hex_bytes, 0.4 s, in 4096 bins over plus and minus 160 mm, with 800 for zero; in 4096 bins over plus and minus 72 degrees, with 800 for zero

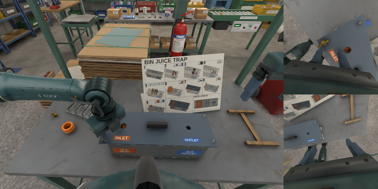R 340 254 256, 1 100 0, 100 -1 -4, 96. L -108 433 244, 0 100 0, 69 0 72, 45. Base. Camera 571, 0 69 72, 100 0 0

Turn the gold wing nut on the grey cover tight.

80080080080080080021A8886EC83C7FC8027FE957800800800
